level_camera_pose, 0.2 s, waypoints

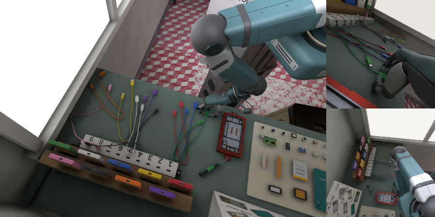R 247 803 375, -16 95 -28, -97 -9 23, 4, tips 19 33 105, 18 60 108, 6 43 69. Base. Camera 1599, 7 89 45, 100 -7 0
R562701344484595472403491523004t500500500i500500500m500500500 B500500500

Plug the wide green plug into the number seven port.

R562701345490599488400490499003t498499501i500498499
